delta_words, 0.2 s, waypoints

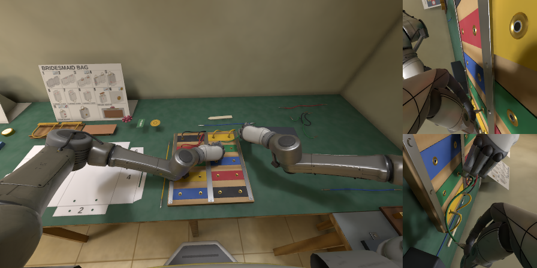R 218 527 489, 21 48 85, -97 0 24, 0, tips 18 44 123, 20 59 124, 7 49 67, -11 47 60. L 63 583 436, 12 48 87, -99 0 14, 0, tips 19 -44 122, 20 -59 124, 7 -48 69, -11 -46 61. Base. Head -2 49. Camera 628, 0 75 66, 100 0 0

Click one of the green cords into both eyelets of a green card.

R right 0t501510496i501491495m500500500r500500500 L down 2 away 1t504471483i506529478m500499499r500500500 B500500500
